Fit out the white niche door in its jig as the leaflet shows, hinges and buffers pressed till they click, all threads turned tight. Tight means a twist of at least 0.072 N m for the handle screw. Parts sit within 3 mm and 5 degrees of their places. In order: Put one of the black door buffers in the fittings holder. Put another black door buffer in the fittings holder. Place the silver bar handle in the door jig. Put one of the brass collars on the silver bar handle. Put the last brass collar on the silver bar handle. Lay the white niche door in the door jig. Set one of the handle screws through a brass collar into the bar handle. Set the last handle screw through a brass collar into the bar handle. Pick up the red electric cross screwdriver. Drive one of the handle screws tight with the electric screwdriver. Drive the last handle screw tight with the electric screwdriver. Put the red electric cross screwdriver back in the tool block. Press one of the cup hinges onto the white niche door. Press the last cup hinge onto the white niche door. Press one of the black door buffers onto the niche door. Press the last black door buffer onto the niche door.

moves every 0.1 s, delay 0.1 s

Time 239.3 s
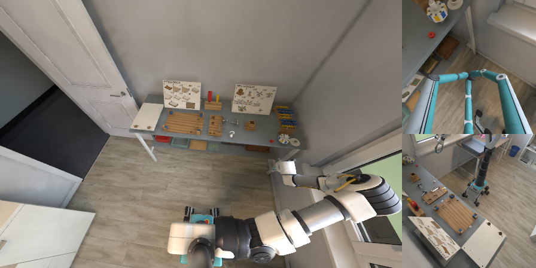C555 R646754344533588534502536407009t500491698i511504699m488504699e625613269

hold
hold
hold
hold
B502502500
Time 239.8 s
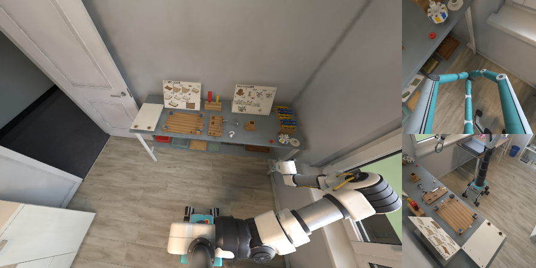C555 R646754344533588534502536407009t500491698i511504699m488504699e625612269

B506506500
B510512500
B514517500
B519522500
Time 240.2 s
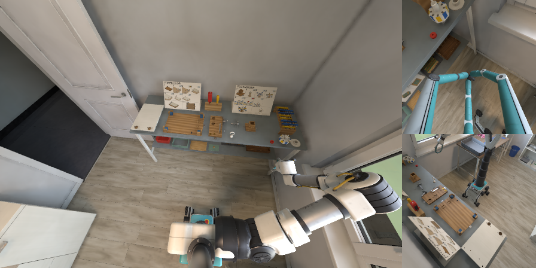C555 R645754344533588535502536407009t500491698i511504699m488504699e621612271

B523527500
B527531499
B530535499
B534538500
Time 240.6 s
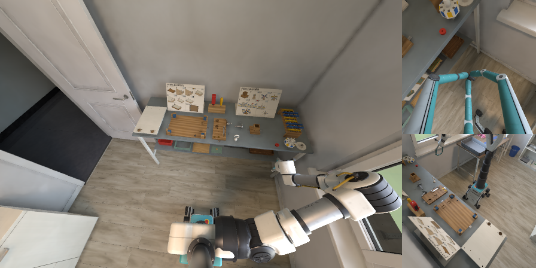C555 R644753344533588535502536407009t500491698i511504699m488504699e620611272

B536542500
B539545500
B542548500
R498498499 B544550500
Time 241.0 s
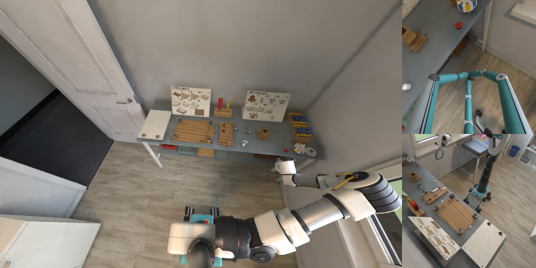C555 R645754344533588535502536407009t500491698i511504699m488504699e620612272

B545553499
B547554499
B548555500
B548555500
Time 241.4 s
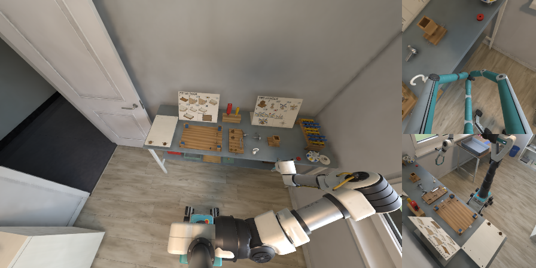C555 R645753344533588534502536407009t500491698i511504699m488504699e621612272

B548555500
B548555499
B547554499
B546553500
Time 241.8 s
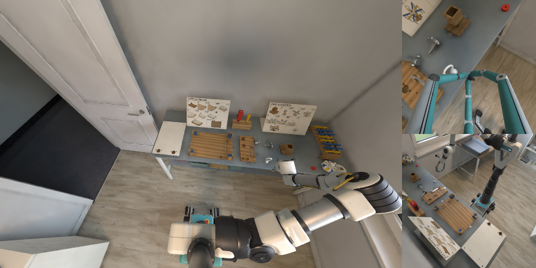C555 R646754344533588534502536407009t500491698i511504699m488504699e621612272

B544551500
B542549500
B540546500
B538543500
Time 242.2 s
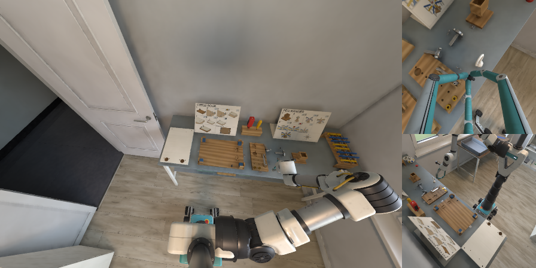C555 R647753344533588534502536407009t500491698i511504699m488504699e623612271

B534540500
B531536500
B528532499
B524527499
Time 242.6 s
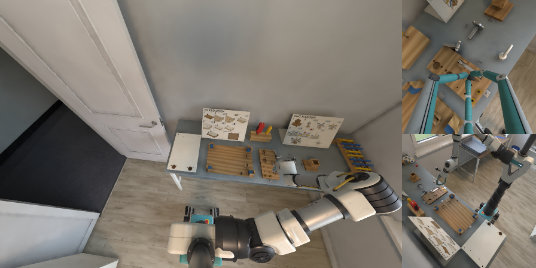C555 R647753343533588534502536407009t500491698i511504699m488504699e625612270

B519523500
B515518500
B512513500
B508508500
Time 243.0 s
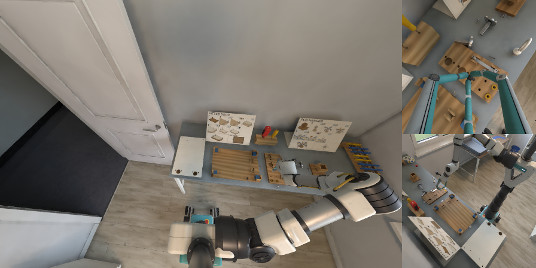C555 R648753343533588534502536407009t500491698i511504699m488504699e626612269

hold
hold
hold
Re503503497
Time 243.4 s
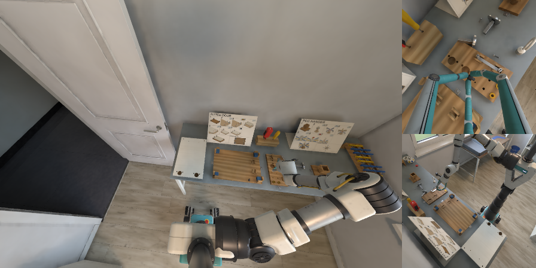C555 R648754344533588534502536407009t500491698i511504699m488504699e626612269

Re510510488
Re516517479
Re520524473
Re522528469
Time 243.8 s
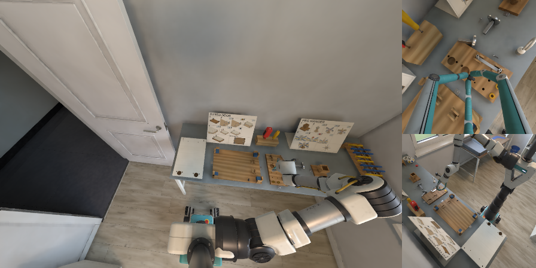C555 R646754344533588534502536407009t500491698i511504699m488504699e629616263

Re522532468
Re521536468
Re520540467
Re518542468
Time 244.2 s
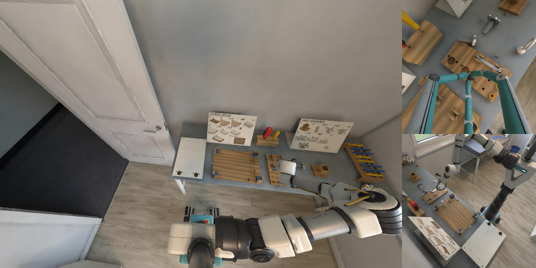C555 R646753344533588534502536407009t500491698i511504699m488504699e635627253

Re516545468
Re513545471
Re510543474
Re507538479
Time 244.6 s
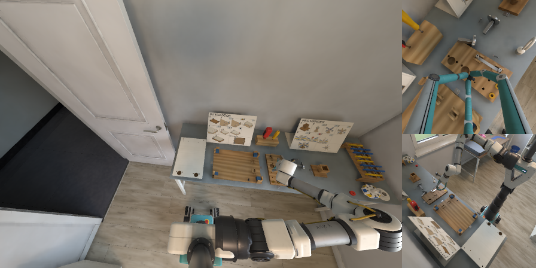C555 R646754344533588534502536407009t500491698i511504699m488504699e639637245

Re505532483
Re503528487
Re502521490
Re501518493
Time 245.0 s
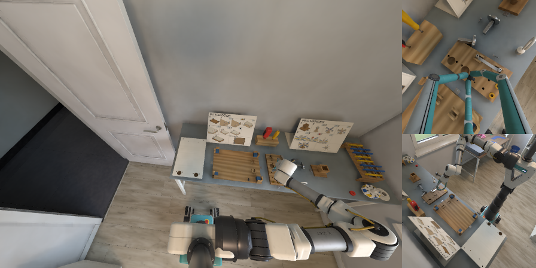C555 R646754344533588535502536407009t500491698i511504699m488504699e641650238

hold
Re501511496
hold
Re501508497
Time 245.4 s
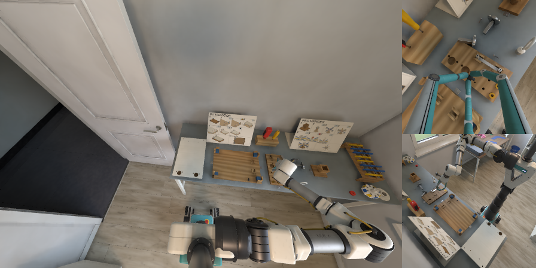C555 R646754344533588534502536407009t500491698i511504699m488504699e641654236

hold
hold
hold
hold
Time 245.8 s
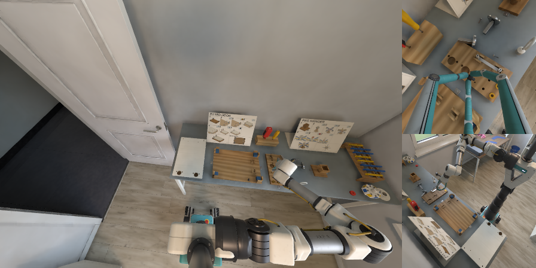C555 R646753344533588535502536407009t500491698i511504699m488504699e641655236

hold
R499501500499502502500
R500504501498504504500
R500509503496507508500
R501514505493510511500
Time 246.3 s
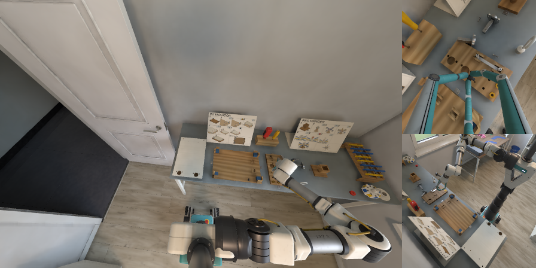C555 R646754344531589532498535406009t500491698i511504699m488504699e641657237

R502520508491514515500
R502524509488517518500
R501527510487519519500
R500526509487519518500
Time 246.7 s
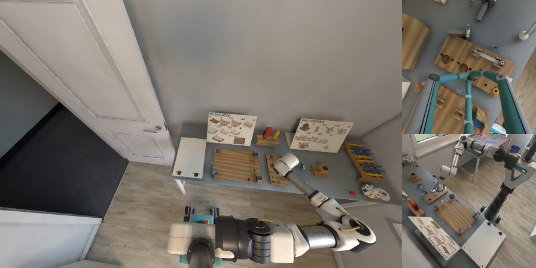C555 R647762346519596518478522405009t500491698i511504699m488504699e640669246

R500523508488517515500
R500519505490513512500
R499516503493509508500
R499514501496506505500
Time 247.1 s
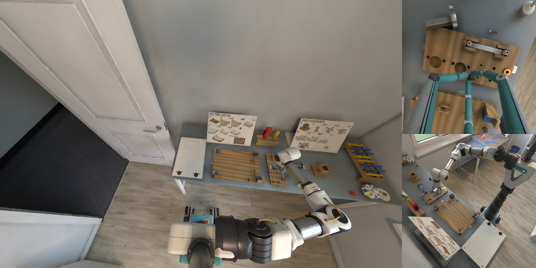C555 R646771347504600503458504409009t500491698i511504699m488504699e637680255

R498513500
R499510500
R499506499
hold
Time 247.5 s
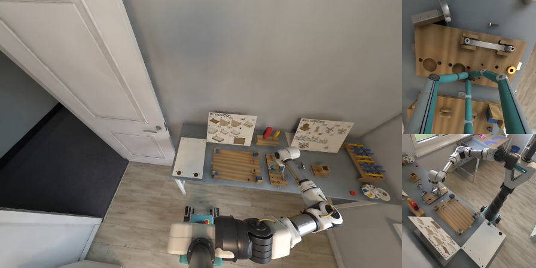C555 R646775348500600500454500411009t500491698i511504699m488504699e636682257

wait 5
R498498499
hold
hold
hold
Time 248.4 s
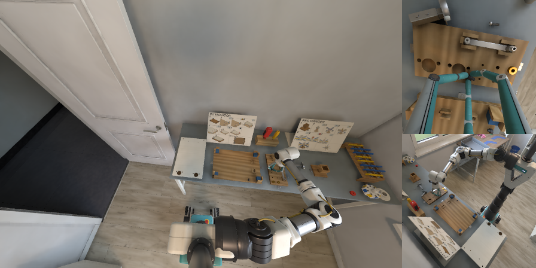C555 R646776348500600500454500411009t500491698i511504699m488504699e636682257

Rt500499500i496500499m505500499
Rt500496501i499502500m501502500
Rt500492501i503505500m497504500
Rt500492501i505505500m496504500
Ri505504500
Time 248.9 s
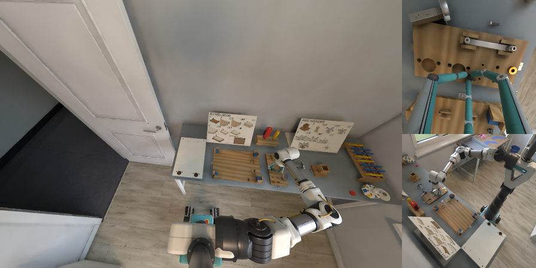C555 R646776348500600500454500411017t500485699i513507699m486507699e636682257

Ri502502500
R499495500
R499491499
R498482499t500497500i503501500m497502500
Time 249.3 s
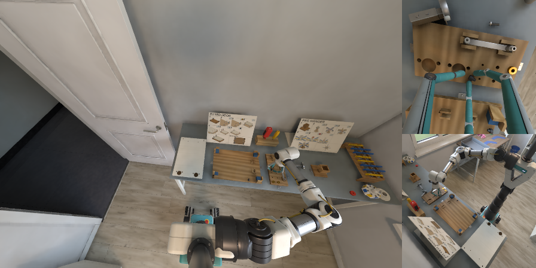C555 R646775348500600500454500411024t500482699i516510699m484509699e636682257

R496473499
R494470499m498501500
R492474499
R492483498
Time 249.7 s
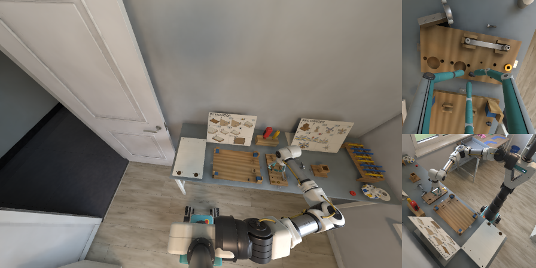C555 R645768348501600500455501411030t500479699i519511699m481511700e637679256

R494490499
hold
hold
hold
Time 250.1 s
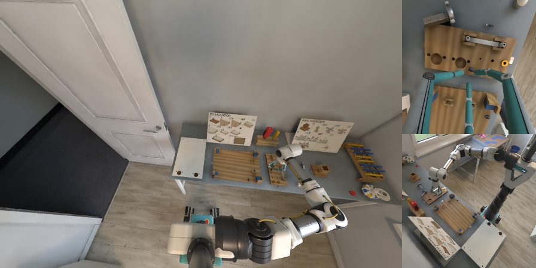C555 R643765348500600500454500411030t500479699i519511699m481511700e637678256

hold
R492499496500503500500t500501500i499499500m502499500
R485499493500506500500t500504499i495497499m506497498
R472499488500512500500t500502500i499499500m502499500
R460498484500517500500t500502499i497499499m503498499
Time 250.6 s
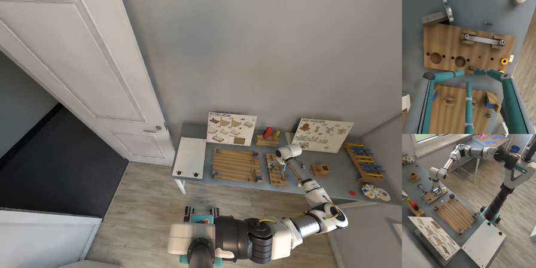C555 R641765347500600500452500412026t500480699i517510699m484509699e637678255

R446498479500523500500t500499501i501501501m498501501
R437498476500527500500
R431498473500530501500
R428499472500532501500
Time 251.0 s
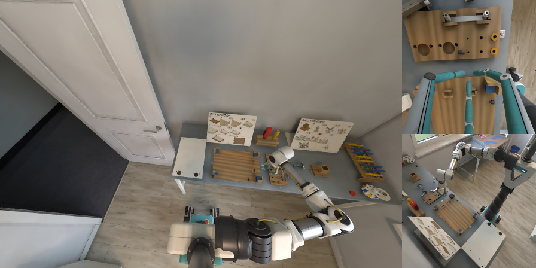C555 R623765340501600500430501429026t500481700i517510700m484509699e639675250

R428498472499532501500
R431499473499531501500
R439499476499527501500
R450501480500522501500
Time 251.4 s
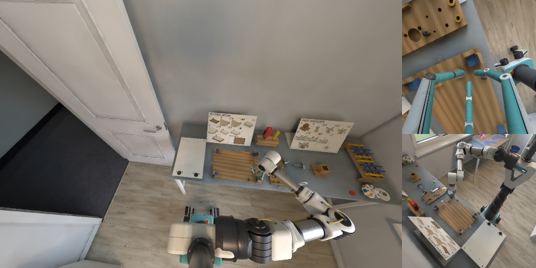C555 R603764333501600500411501454026t500481700i517510700m484509699e639676250

R466505486500515501500
R481509492500509501500
R492508496
R496505498
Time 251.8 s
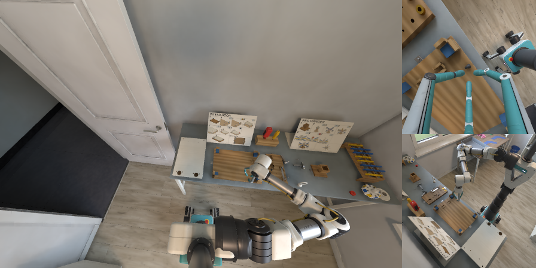C555 R590767327500600500403500474026t500481700i517510700m484509699e638680251

hold
hold
hold
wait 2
R503504495
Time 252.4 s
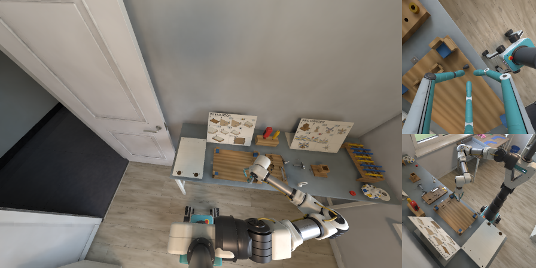C555 R589768327499600500403499474026t500481700i517510700m484509699e638681251

R506511491500501499500
R509519488
R509523489
R506521492
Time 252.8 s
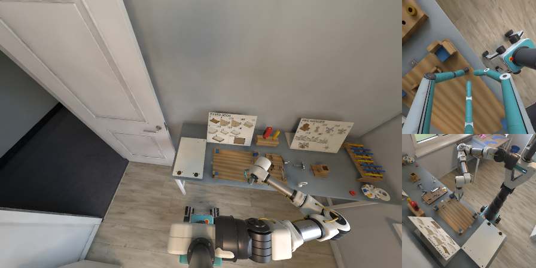C555 R592772325500600500403500475026t500481700i517510700m484509699e638680248

R502516495500501500500
R500508498
R498503499
hold
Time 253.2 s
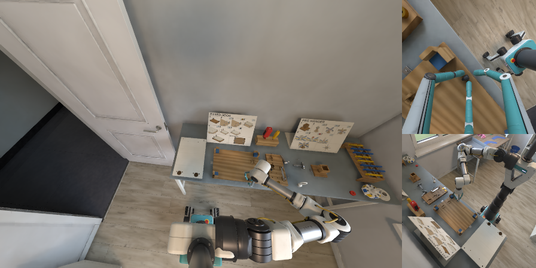C555 R593777323500600500403500476026t500481700i517510700m484509699e638681248

hold
R499499499
Rt500506500i495497500m504498500
hold
Rt500506500i495497500m504498500
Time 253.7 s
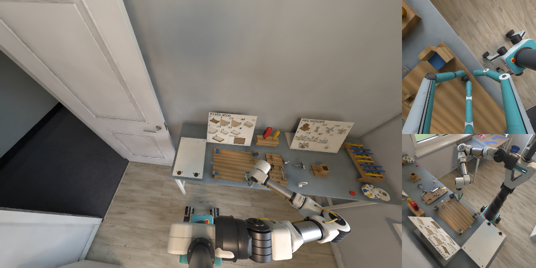C555 R593778323500600500403500476020t500484700i514508700m485508699e638681248

Rt500506500i495497500m504498500
Ri495497500m504497500
Rt500503498i496498498m504497498
Rt500503498i497498498m505495497
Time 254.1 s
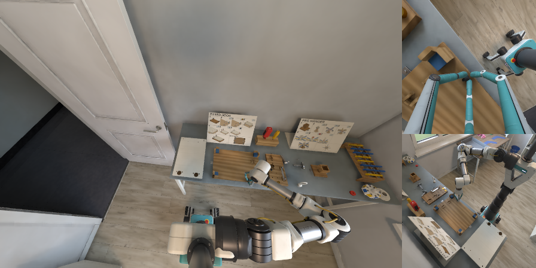C555 R593777323500600500403500476010t500489700i508504699m488508700e638681248

hold
Rm504496498
hold
hold
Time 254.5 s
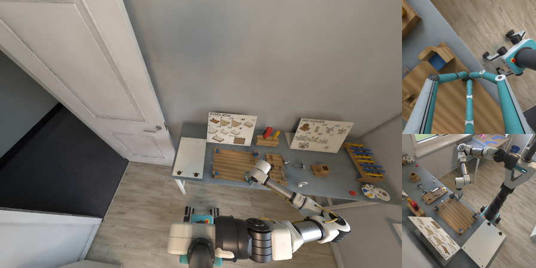C555 R593777323500600500403500476009t500489699i506504698m489508699e638681248

hold
R500490500
R501481500500502500500
R507471501500507500500m503495499
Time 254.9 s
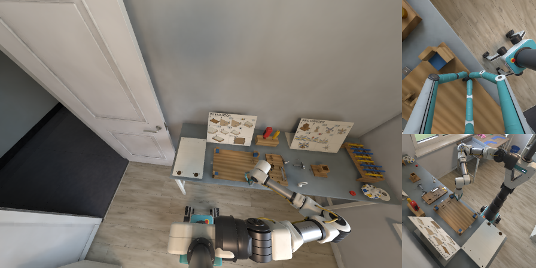C555 R593775324500600500403500477009t500489699i506503698m489508699e638679247

R514467502500513500500
R526467505500521500500
R535469508500529500500
R545474509500537500500
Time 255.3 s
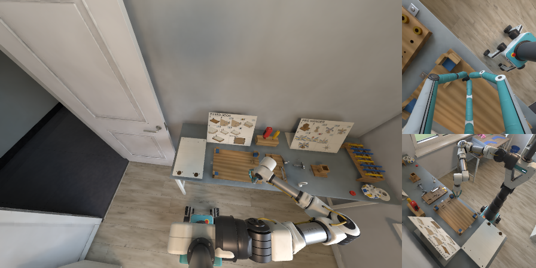C555 R601765325500600500400500497009t500489699i506503698m489508699e640672245

R551477511500542500500
R555485512500546500500
R557493512500547500500
R557504512500547499500
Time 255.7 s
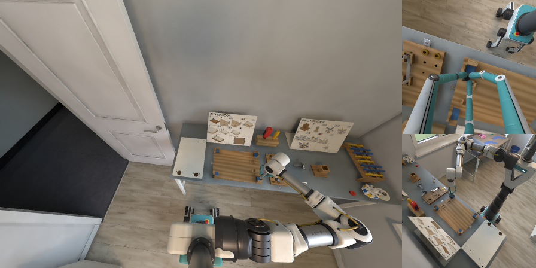C555 R618760329499600500411499546009t500489699i506503698m489508699e641665243

R556512511500546499500
R551519510500542499500
R545523509500538500500
R537523507500531500500
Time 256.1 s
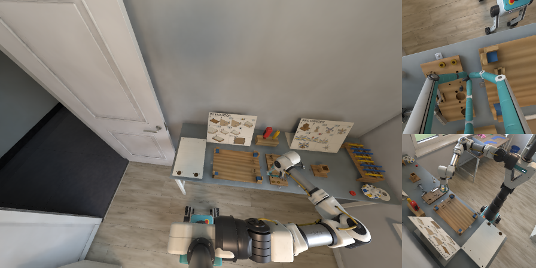C555 R636765333499600500445500583009t500489699i506503698m489508699e641668244

R528521505500525499500
R519517503500517499500e498510509
R511516501500510499500e498509506
R506513501501505499500
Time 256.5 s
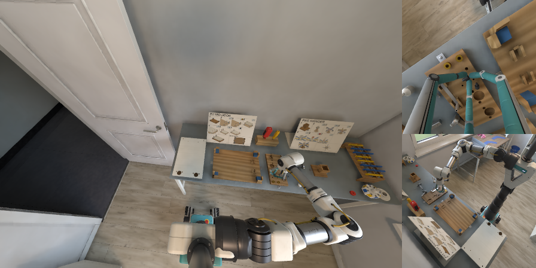C555 R644772335499600499466500594009t500489699i506503698m489508699e640672246

R502512500
R500507499
R499502499500500500500
hold
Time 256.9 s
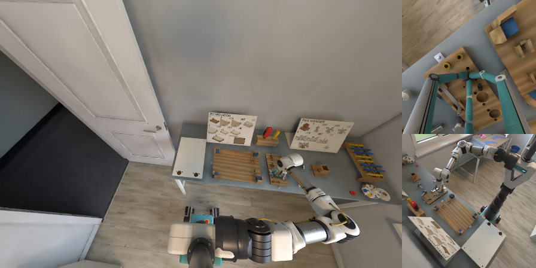C555 R645775335500600500468500595009t500489699i506503698m489508699e639673247

hold
hold
Rt500502500m502497499
Rt500501500m500500501
Rt500499500i501501500m499501500
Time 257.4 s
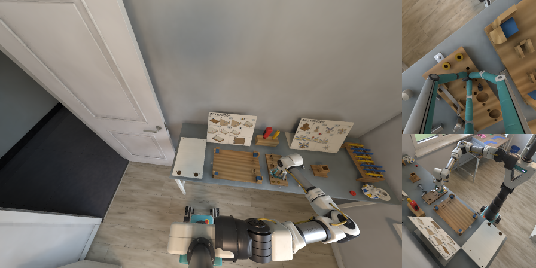C555 R645775335499600500468500595009t500488700i506503698m488508699e639674247

Rt500498500i502501500m499501500
Rt500497500i503502500m498501499
Rt500497500i503502500m497501500
Rt500496500i506503501m497501500
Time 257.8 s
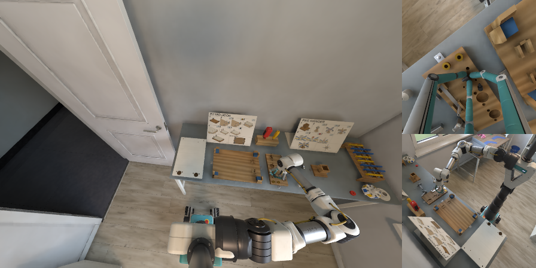C555 R645775335499600500468500595014t500486700i508505698m486509699e639674247

Ri506503501
Ri505503501m499500500
Rt500499500m500499500
R499497499
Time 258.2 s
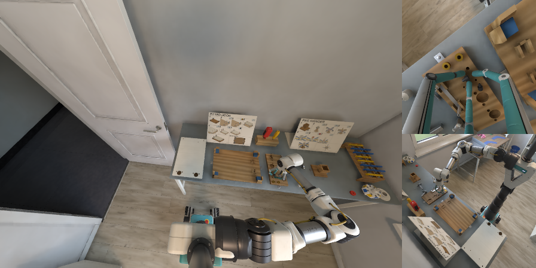C555 R645775335499600500468500595023t500482700i515508699m484510700e639674247

R499493499
R499485500
R499477500
R501473502t500497500i503502501m497502500
